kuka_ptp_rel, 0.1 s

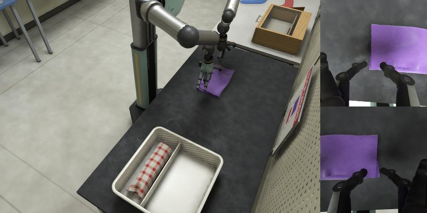R joints 93 28 -120 115 -62 -17 -98, 453 -130 100, 14 -1 -99, 1 -100 1, 30, tips 0 -25 145, 23 102 129, 0 23 147, -23 103 129. L joints 93 28 -120 116 -63 -18 -95, 446 131 100, 14 1 -99, 1 -100 -1, 29, tips 0 24 145, 23 -103 129, 0 -23 146, -23 -103 129. Torso joints 824. Base. Camera 756 -1247 1147, -33 56 -76, 86 51 0

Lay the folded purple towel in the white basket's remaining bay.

R: PTP_REL {A1 0.13, A2 -0.08, A3 0.24, A4 -2.20, A5 -0.30, A6 2.98, A7 -1.79}
R: GRIP(30.5)
L: PTP_REL {A1 0.07, A2 -0.32, A3 0.18, A4 -2.42, A5 -0.41, A6 2.94, A7 -1.79}
L: GRIP(29.5)
